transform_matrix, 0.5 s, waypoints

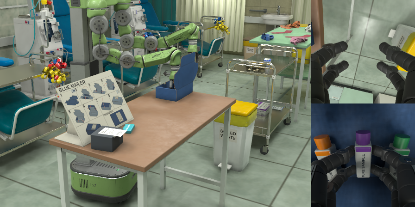R 530 5 21, 10 -3 -99, 22 98 0, 19, tips 19 -17 147, 18 18 147, -18 17 146, -18 -17 146. L 566 300 139, 6 -11 -99, 4 99 -11, 49, tips 18 33 146, 18 -33 146, -18 -33 147, -18 33 146. Base. Camera 1171 -2432 794, -29 90 -32, 95 31 0
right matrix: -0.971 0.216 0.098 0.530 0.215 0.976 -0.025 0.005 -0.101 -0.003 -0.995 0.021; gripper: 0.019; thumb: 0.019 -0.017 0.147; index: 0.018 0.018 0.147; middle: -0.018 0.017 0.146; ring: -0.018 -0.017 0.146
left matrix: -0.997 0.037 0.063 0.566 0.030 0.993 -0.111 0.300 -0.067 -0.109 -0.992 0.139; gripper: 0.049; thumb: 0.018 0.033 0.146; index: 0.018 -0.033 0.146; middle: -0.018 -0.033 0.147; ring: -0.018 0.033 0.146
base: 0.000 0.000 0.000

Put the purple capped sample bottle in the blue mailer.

right matrix: -0.971 0.217 0.098 0.531 0.215 0.976 -0.025 0.003 -0.101 -0.003 -0.995 0.023; gripper: 0.021; thumb: 0.019 -0.019 0.147; index: 0.018 0.019 0.147; middle: -0.018 0.019 0.146; ring: -0.018 -0.019 0.146
left matrix: -0.998 0.038 0.060 0.566 0.031 0.993 -0.111 0.301 -0.063 -0.109 -0.992 0.139
